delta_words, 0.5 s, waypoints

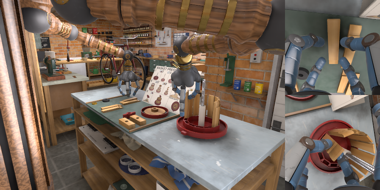R 218 263 912, 19 88 45, 92 0 -39, 8, tips 0 -14 178, 115 0 177, 0 14 178, -117 0 176. L -109 373 1392, 0 100 0, 100 0 -5, 56, tips 0 38 178, 37 0 179, 0 -38 179, -38 0 179. Base. Camera 439, 0 27 96, 100 2 0

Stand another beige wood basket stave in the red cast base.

R left 1 down 14 near 1 close 8t500511494i501500499m500484490r500500500 L right 1 down 28 open 1t500500499i501500500m500500500r500500500 B500500500
